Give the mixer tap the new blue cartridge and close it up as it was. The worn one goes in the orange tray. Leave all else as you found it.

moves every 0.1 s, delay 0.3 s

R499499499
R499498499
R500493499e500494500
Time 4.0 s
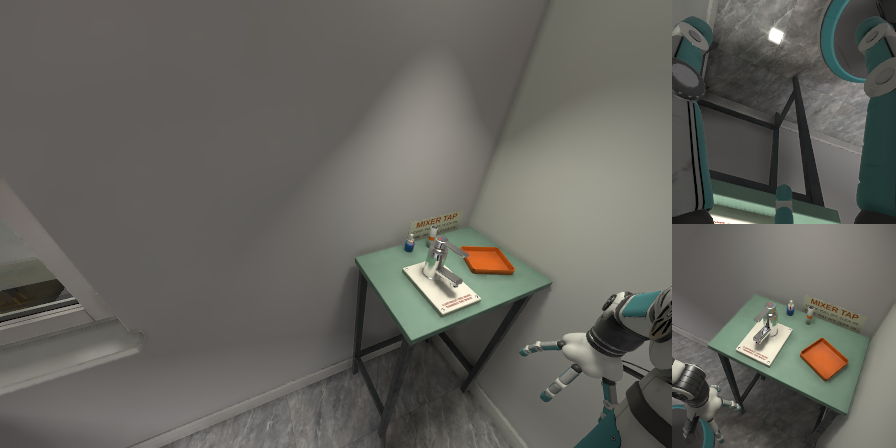C534 R644664322500600500401500515158t500410647i585472647m553573647r447573647l415472647e578543271 E509534

R500487499e501487500
R500481499e501481500
R499477499e499479500
R499474499e498478498
R499474499e498479499
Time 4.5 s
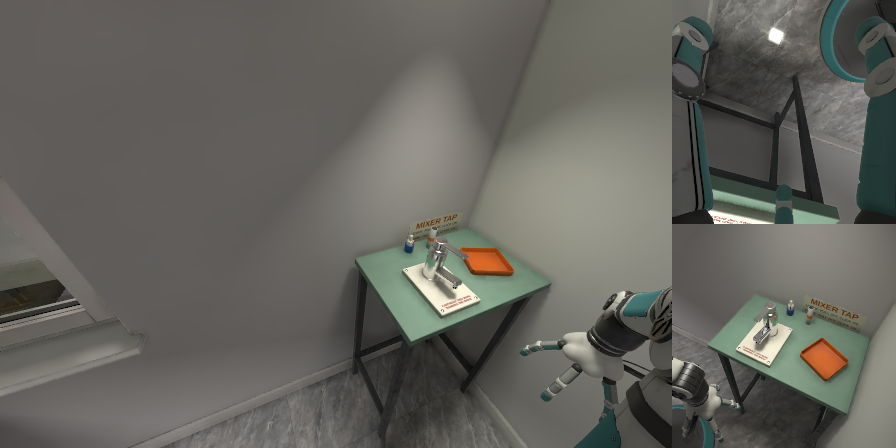C534 R644664322500600500401500515158t500410647i585472647m553573647r447573647l415472647e578542271 E509534

R500477499e499479499
R500480500e501480501
R500480500e501480501
R500479499e500479500
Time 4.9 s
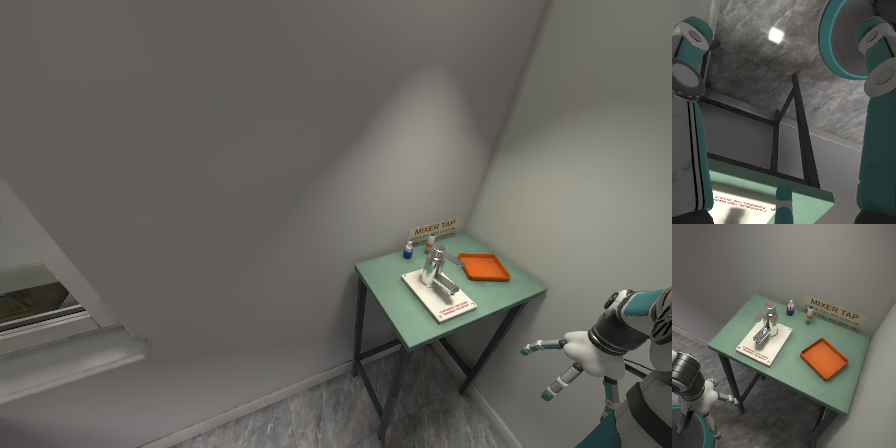C534 R644662322500600500401500515158t500410647i585472647m553573647r447573647l415472647e578543270 E509534

R500478499e500479500
R499478499e500479500
R499479499e500479500
R499479499e500479500
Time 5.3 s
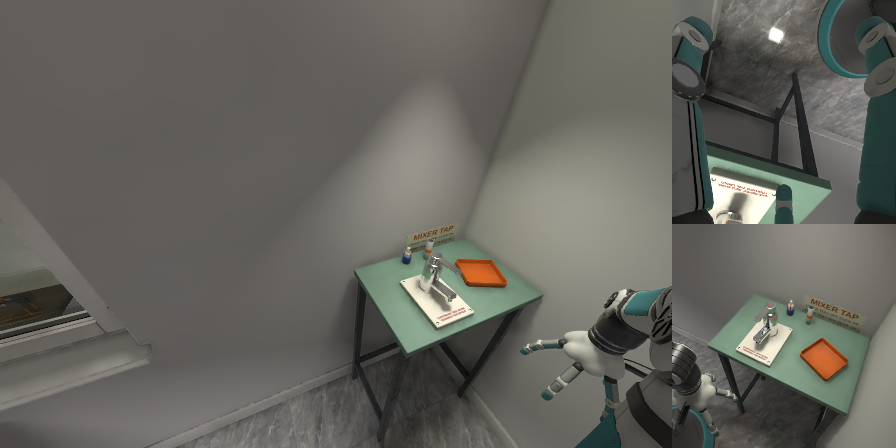C534 R644662322500600500401500515158t500410647i585472647m553573647r447573647l415472647e578542270 E509534

R500479499e500479500
R500479499e500479500
R500479499e500479500
R499480499e501480500
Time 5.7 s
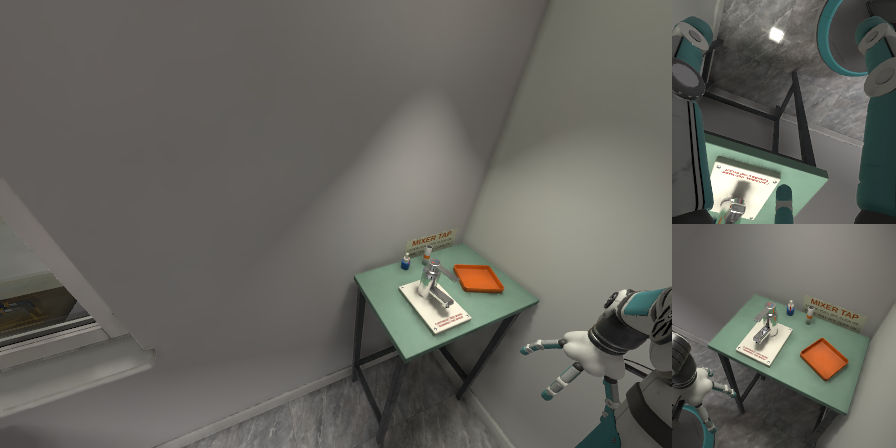C534 R644662322500600500401500515158t500410647i585472647m553573647r447573647l415472647e578543270 E509534

R499484499e502481502
R499490499e503486502
R500495499
hold
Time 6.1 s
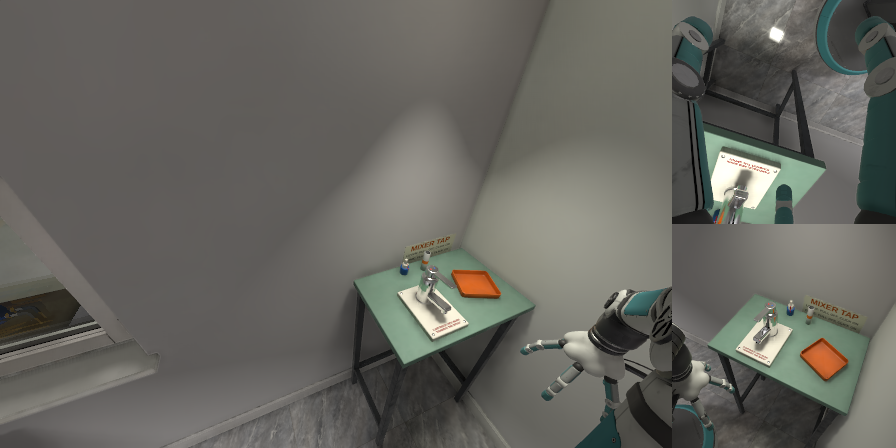C534 R644663322500600500401500515158t500410647i585472647m553573647r447573647l415472647e578543270 E509534

hold
hold
R499499499
E497501
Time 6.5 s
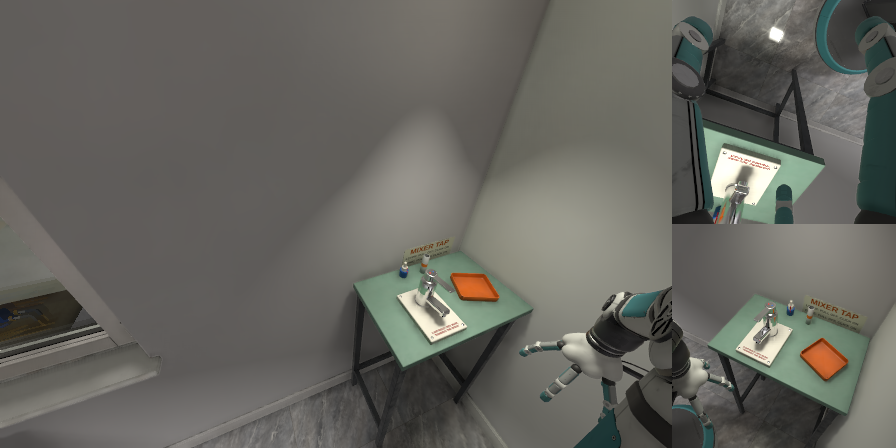C534 R644664322500600500401500515158t500410647i585472647m553573647r447573647l415472647e578544271 E509534

E479508
E448520
E415533
E394541
E391542
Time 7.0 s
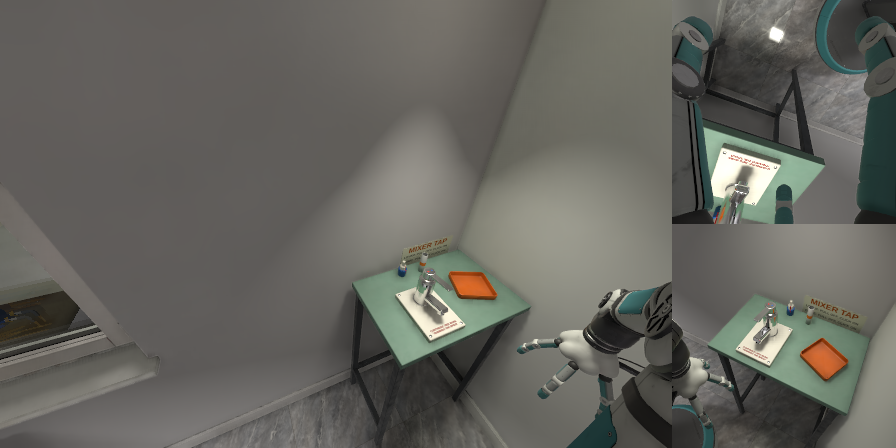C535 R640664329500600500401500511158t500410647i585472647m553573647r447573647l415472647e576543274 E507535

E409535
E442522
hold
hold
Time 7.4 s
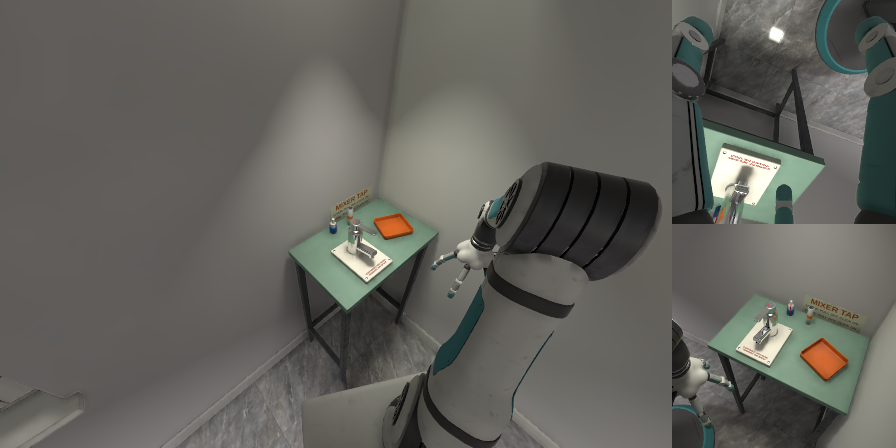C543 R593661374500600500404500474158t500410647i585472647m553573647r447573647l415472647e554540300 E485543

hold
hold
hold
hold
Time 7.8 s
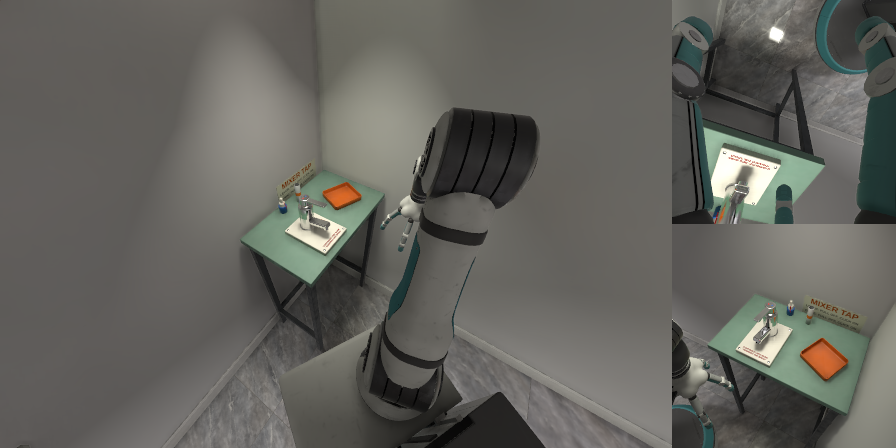C548 R563659390500600500411500455158t500410647i585472647m553573647r447573647l415472647e539538310 E474547

hold
B505495503
B513487509
B522478515
B530470521
B537463525
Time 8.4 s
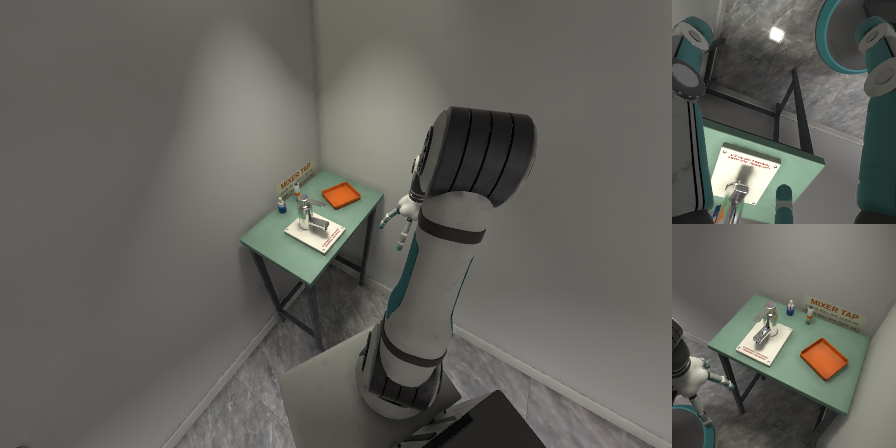C548 R563658391500600500411500455158t500410647i585472647m553573647r447573647l415472647e539538312 E474547

B542459529
B545456531
B546456532
B545457531
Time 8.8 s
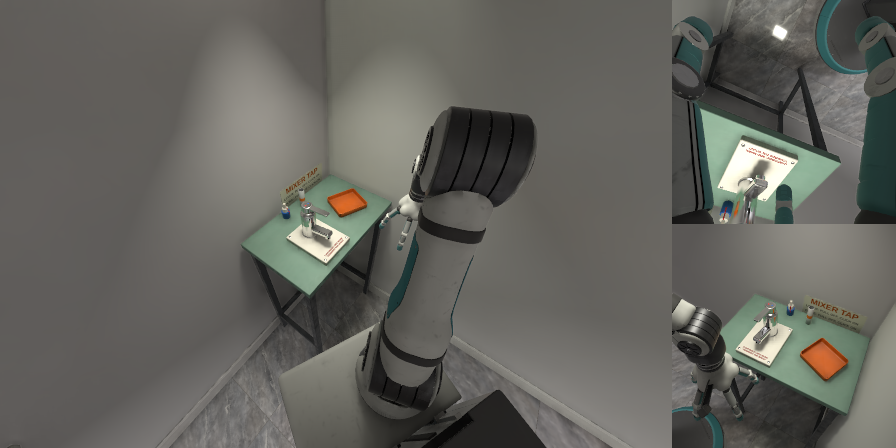C548 R562659390500600500411500455158t500410647i585472647m553573647r447573647l415472647e539538310 E474547

B542459529
B537463525
B531470521
B523478516
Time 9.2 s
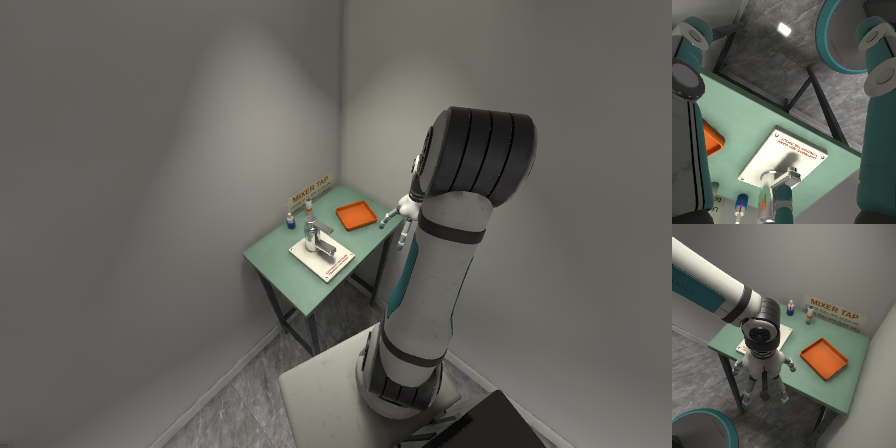C548 R562659390500600500411500455158t500410647i585472647m553573647r447573647l415472647e538538306 E474547

B514486510
hold
hold
hold
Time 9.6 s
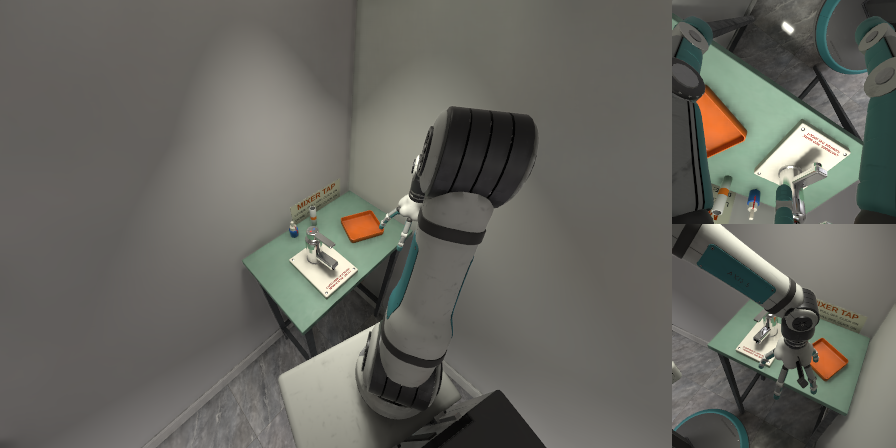C548 R562659389500600500411500455158t500410647i585472647m553573647r447573647l415472647e538538307 E474547

hold
hold
hold
hold
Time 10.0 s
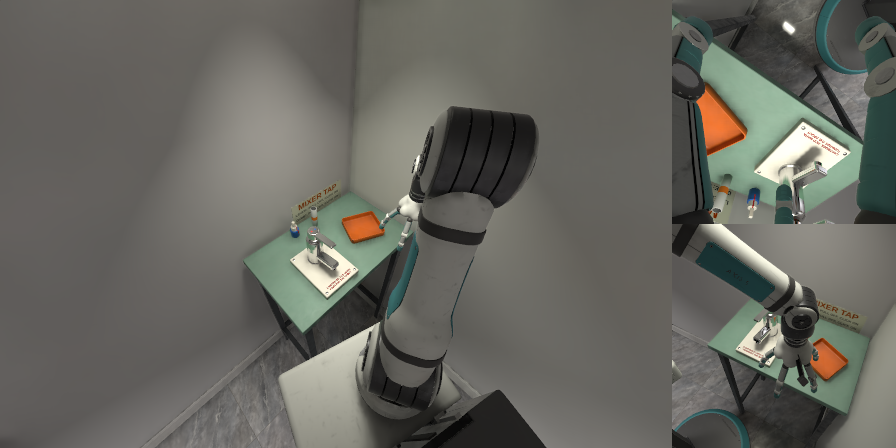C548 R562658390500600500411500455158t500410647i585472647m553573647r447573647l415472647e539538310 E474547

hold
R498499498
R485499500500501500500t500504500i496501500m498497500r502497500l504501500
R471500502500503500500t500507500i493502500m496494500r504494500l507502500
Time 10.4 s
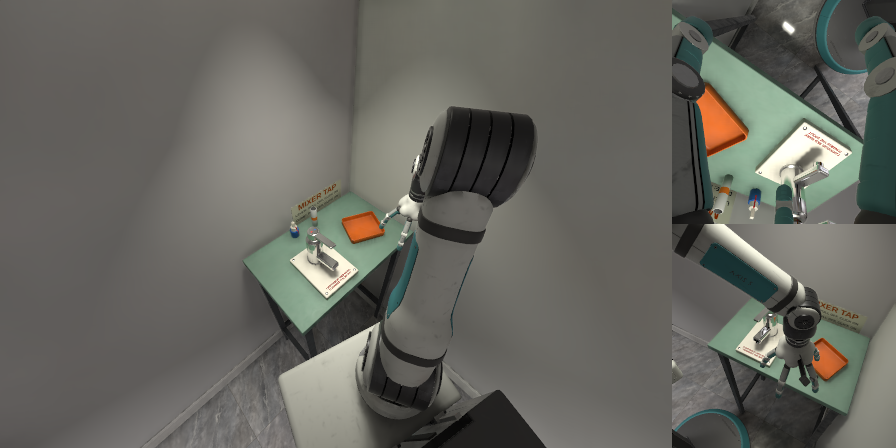C548 R562659390500600500411500455158t500410647i585472647m553573647r447573647l415472647e539538310 E474547

R462500504500506500500t500510500i491503500m494492500r506492500l509503500
R459500504500509500500t500510500i490503500m494492500r506492500l510503500
R459500504501510500500t500509500i490503500m494491500r506491500l510503500
R460500503501510500500t500506500i490504500m494491500r506491500l510504500
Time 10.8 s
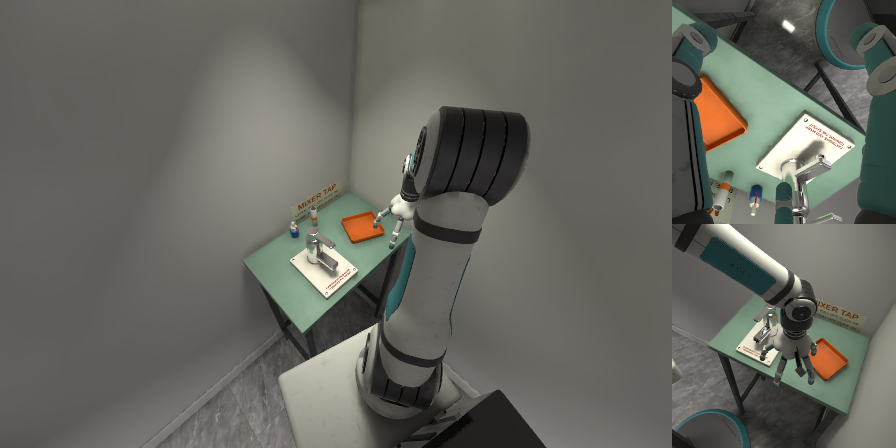C548 R554659391500600500409500458153t500416647i580474647m550568647r450568647l420474647e536538310 E474547

R460500503500510501500t500505500i490504500m494491500r506491500l510504500
R459500503500510501500t500505500i490504500m493491500r507491500l510504500
R459500504500510501500t500507500i490503500m493491500r507491500l510503500
R460500504500509501500t500507500i489503500m493491500r507491500l511503500
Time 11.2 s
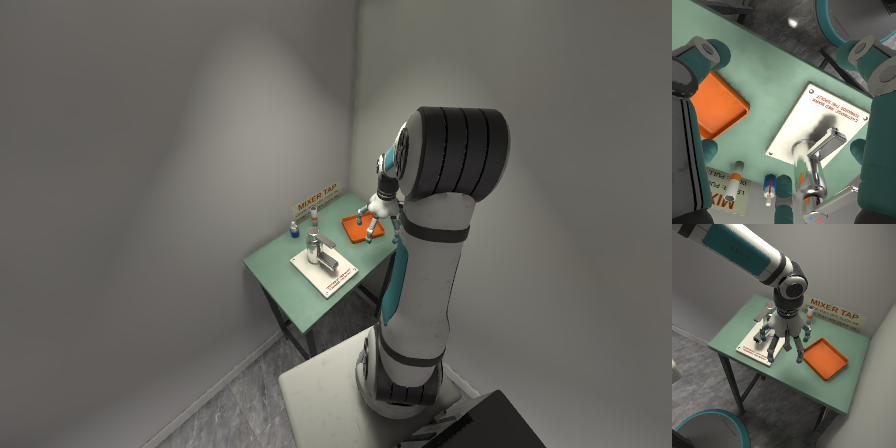C548 R536659393501600500404501472128t500426647i568478647m542558647r458558647l432478647e532538310 E474547

R460500504500509500500t500508500i489503500m493491500r507491500l511503500
R460501503500510500500t500508500i496501500m497496500r503496500l504501500
R460501503500510501500t500509500i496501500m497496500r503496500l504501500
R460500504500510501500t500509500i497501500l503501500
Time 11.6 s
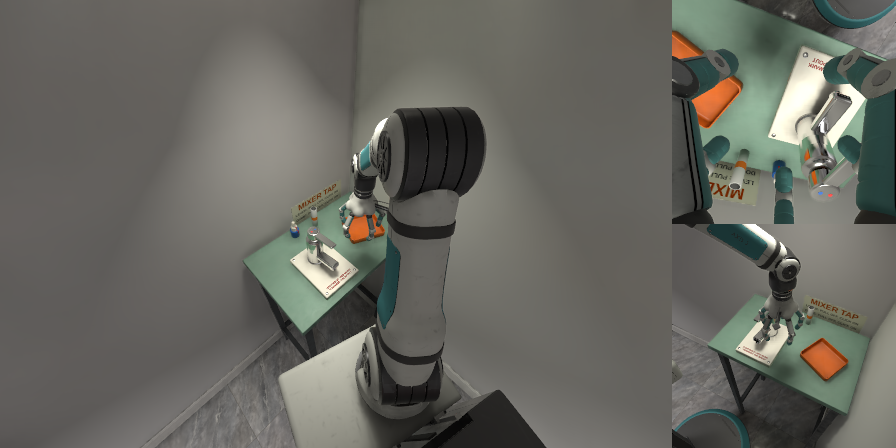C548 R516660395501600500401501488103t500435647i554482647m533546647r467546647l446482647e525539312 E474547

R460500504500510501500t500499500i499501500m499499500r501499500l501501500
R460500504501510501500t500508498i485505497m491488497r509488497l515505497
R461501503501509500500t500502500i498501500m499499500r501499500l502501500
R462504503500509500500t500505500m501501500r499501500
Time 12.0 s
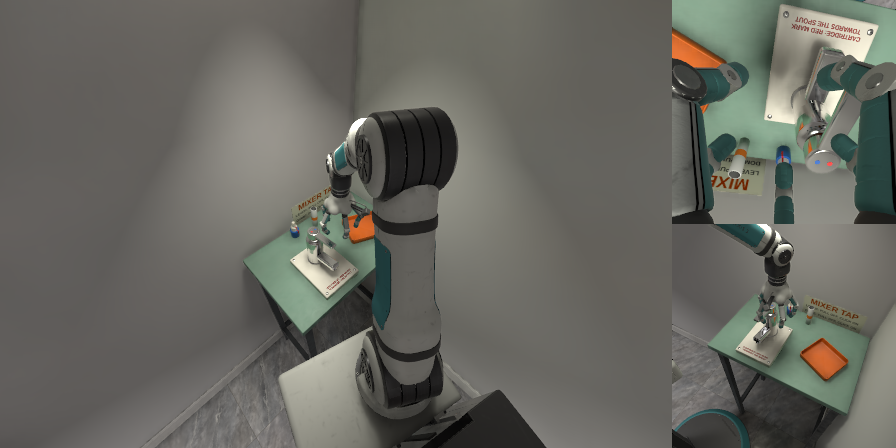C548 R498660397501600500400501503091t500444647i551484647m531543647r469543647l449483647e519541315 E474547

R465508504500507501500
R471514503500504501500i503499500l497499500
R484518501
R495520500
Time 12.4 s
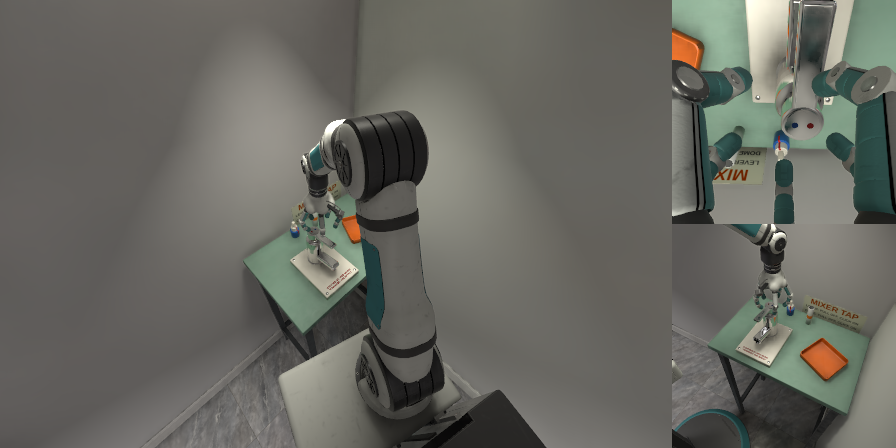C548 R483662398501600500401501515085t500448647i547485647m529540647r471540647l453485647e514543318 E474547

R501516499
R502511499
R502505499
hold
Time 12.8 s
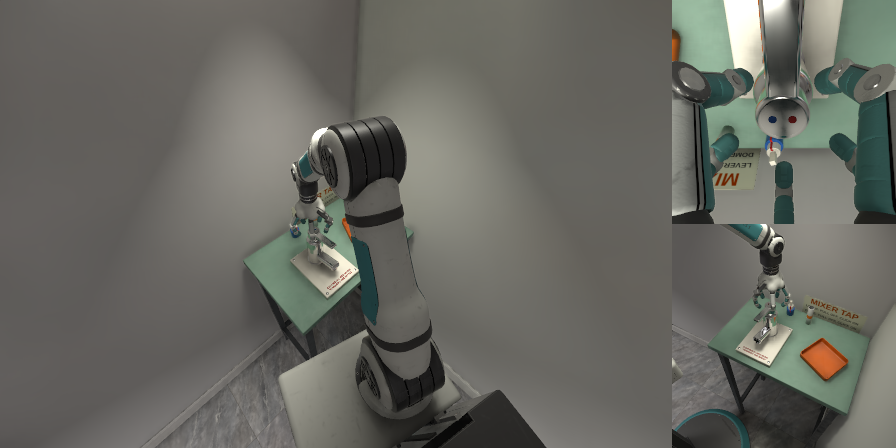C548 R477670399501600500401501517087t500449647i549484647m530542647r470542647l451484647e510547322 E474547

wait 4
R502498499
hold
R502499499
hold
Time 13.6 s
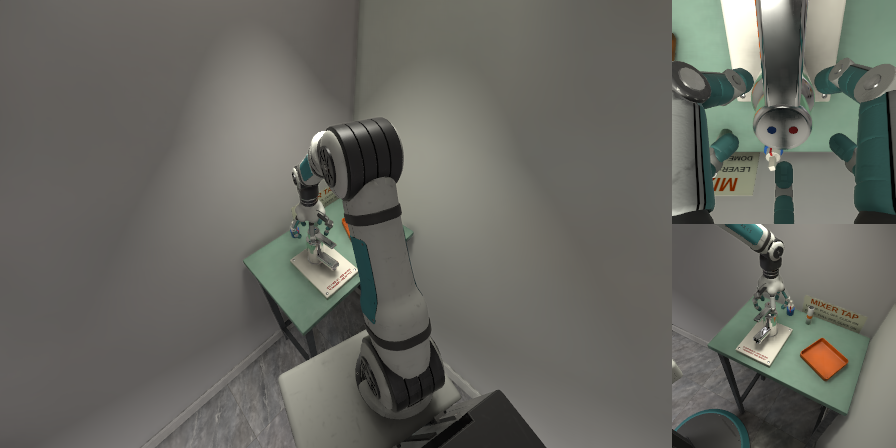C548 R477672399500600500401500517087t500449647i549484647m530542647r470542647l451484647e509548324 E474547

hold
Rt500504500i497501500m498497500r502497500l503501500
R501499500500501500500t500505500i495501500m497496500r503496500l505501500
Rt500505500m497496500r503496500
R502500500t500505500i495501500m497496500r503496500l505501500
Rt500505500i495502500m497496500r503496500l505502500
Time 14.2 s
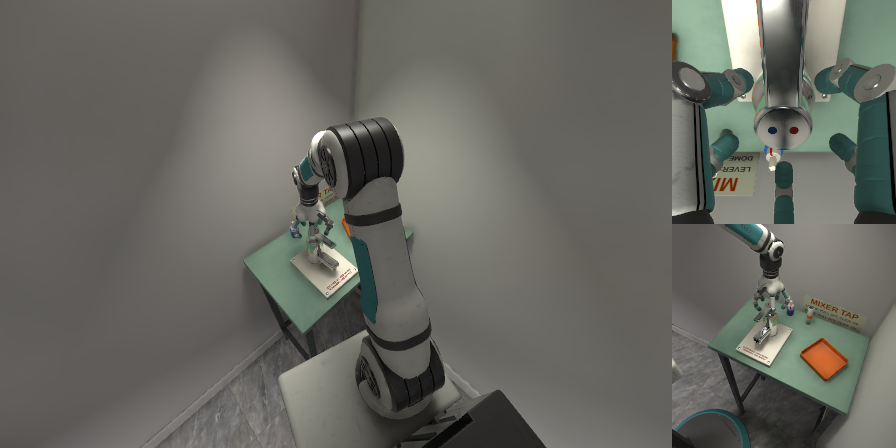C548 R477672399500600500401500517084t500450647i548485647m529541647r471541647l452485647e509548324 E474547

Rt500506500i495502500m497496500r503496500l505502500
R501499499t500506500i495502500m497496500r503496500l505502500
Rt500506500i495502500m497496500r503496500l505502500
Rt500506500i495502500m497496500r503496500l505502500
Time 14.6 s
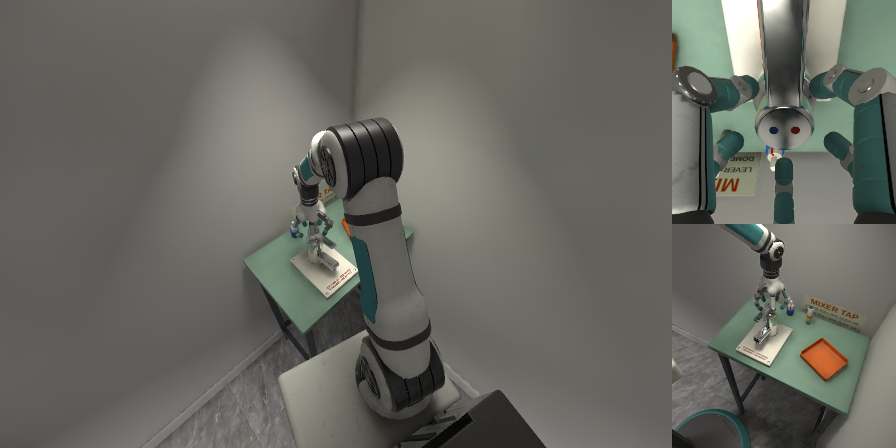C548 R477672399500600500402500518073t500456647i543486647m526536647r474536647l457486647e509548324 E474547

Rt500506500i495502500m497496500r503496500l505502500
Rt500506500i495501500m497496500r503496500l505501500
Rt500500499i495501500m497496500r503496500l505501500
Ri498500500m497496500r503496500l505501500
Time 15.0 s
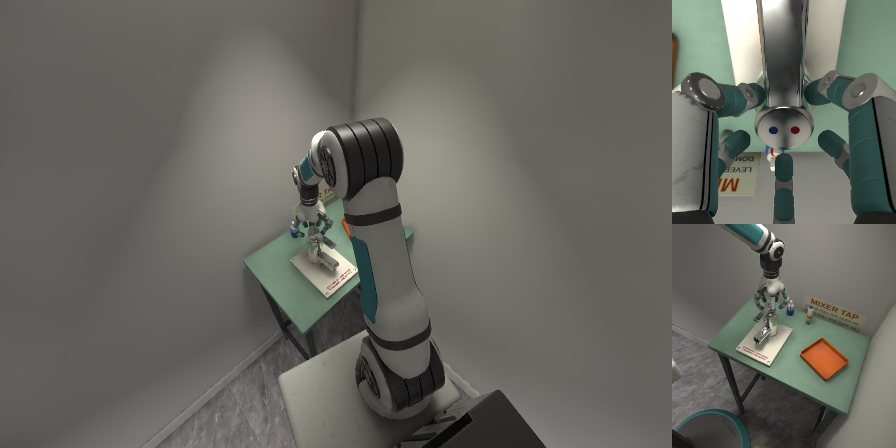C548 R477672399500600500402500518059t500464647i536488647m523531647r477531647l464488647e509548324 E474547

Ri500500499m497496500r503496500l505502500
Rm497496500r503496500l505502500
Rm497496500r503496500l505502500
Rt500499500m497496500r503496500l505502500
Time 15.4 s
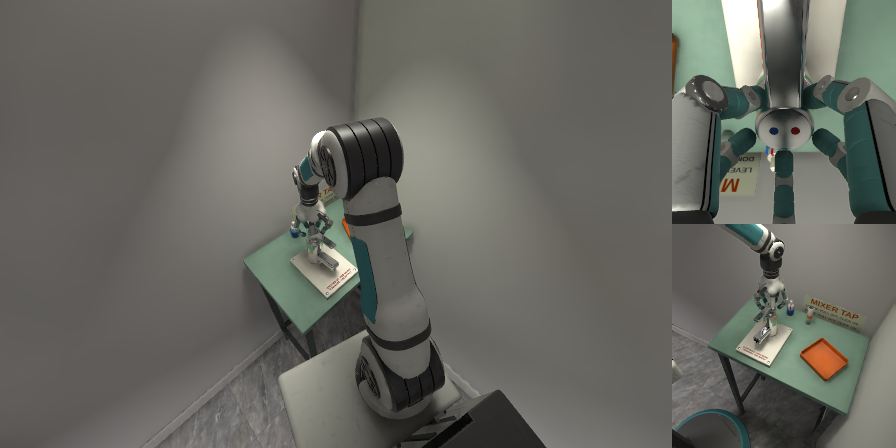C548 R477672399500600500402500518052t500465647i534489647m520527647r480527647l469489647e509548324 E474547

Ri501500500m497496500r503496500l505502500
Rm500499500r503496500l500500499
Rr503496500l500500499
Rm500500499r503496500
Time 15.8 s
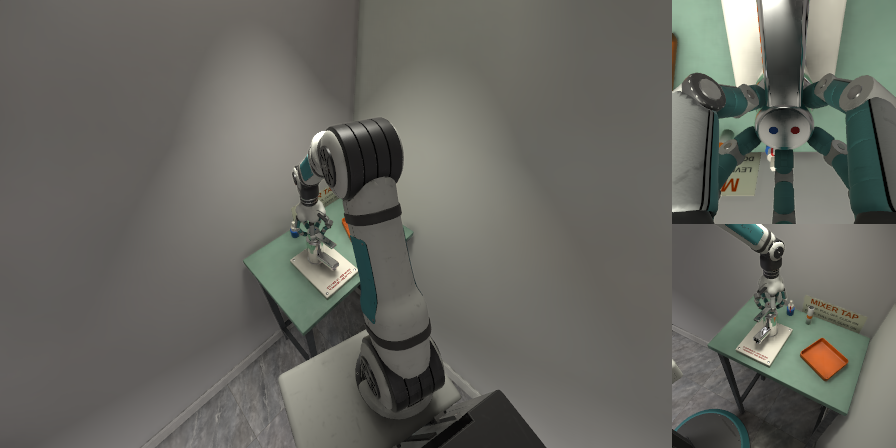C548 R477672399500600500402500518046t500464646i535489646m517523647r483523647l473491647e509548324 E474547

Ri499500500m498497499r501498499l503501499
Rt500513495i482506493m487483490r511484489l520506490
R502499499500499500500t500526488i466511481m478470477r520472475l535511477
Rt500533482i457514471m473463465r526465464l542514466
hold
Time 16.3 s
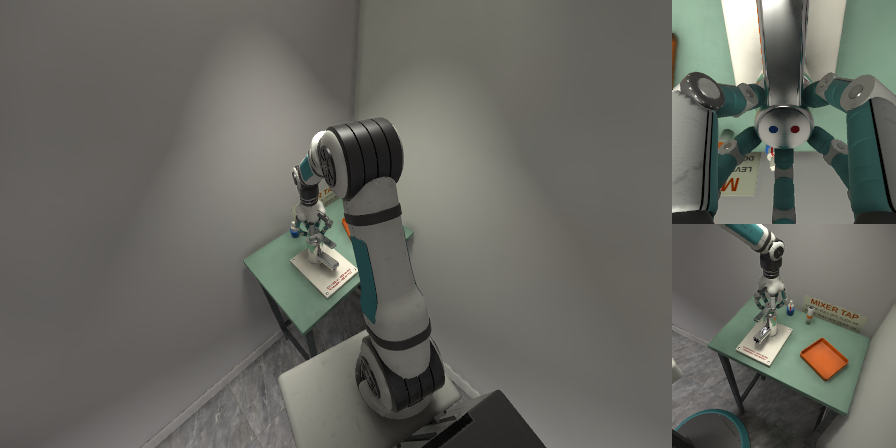C548 R477672399500600500402500518043t500463646i535488646m517522647r486519647l474491647e509548324 E474547

Rr525467466
Rt500530483
hold
R502495499
R502491499
R502489499
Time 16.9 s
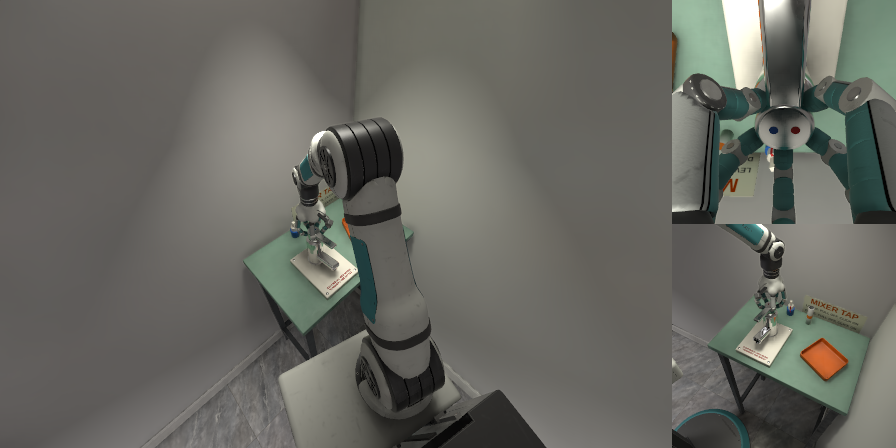C548 R477672399501600500401501517038t500467645i533491645m515521646r487517645l476493646e509548324 E474547

R501489499
R500483497
R498477493
R491480482i458511472r525468467
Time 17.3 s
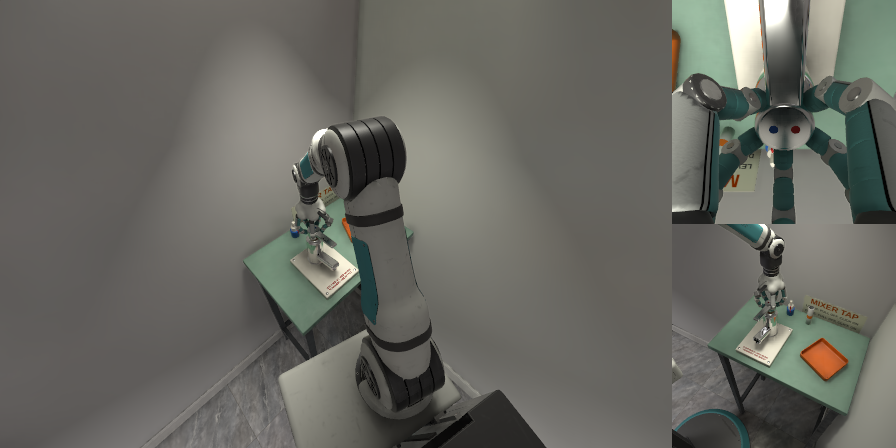C548 R477669399500600500401500517037t500467645i533491645m515521646r487517645l476493645e510547322 E474547

R484486470
R478493460
R474498454
R475503454
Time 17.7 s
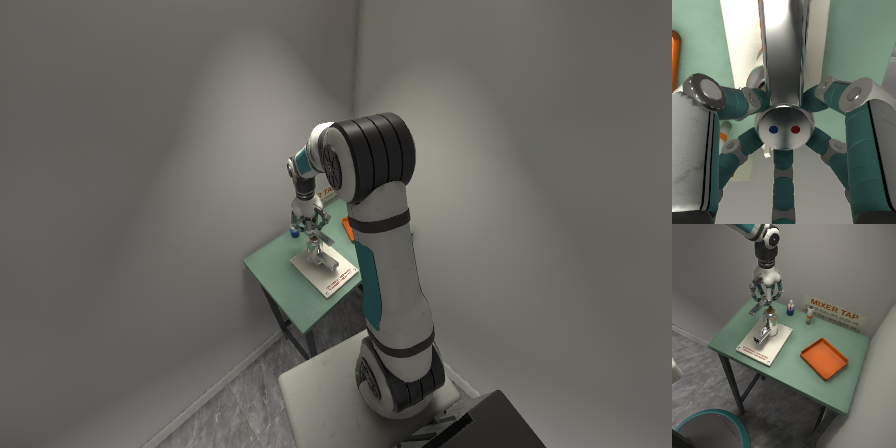C548 R473661392500600500401500517037t500467645i533490645m515521646r487517645l476493645e510542315 E474547

R477509458
R482522466
R487534474i458511472m474464465r526468468
R493544484
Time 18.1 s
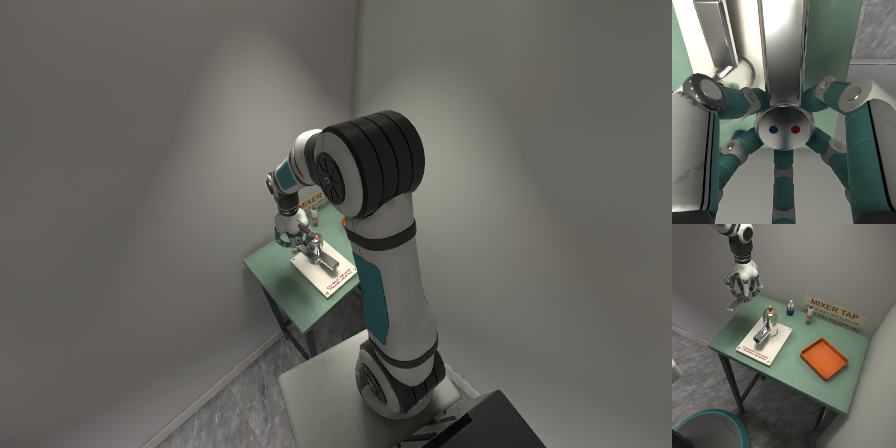C548 R464662375501600501401500517037t500467645i533490645m515521646r487517645l476493645e510539308 E474547

R497550491
R500553497
R502554498
R502554499
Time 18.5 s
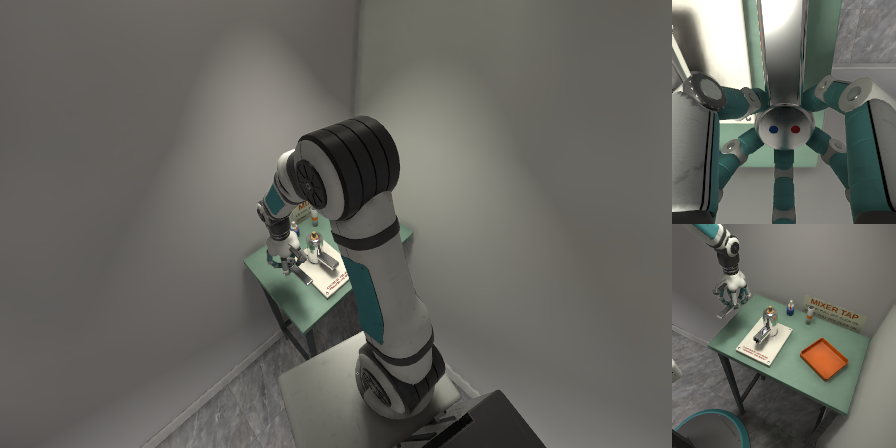C548 R458678366501600500401501517037t500467645i533490645m515521646r488517645l476493645e504541309 E474547

R502552499
R501543500
R502533499
R502521499
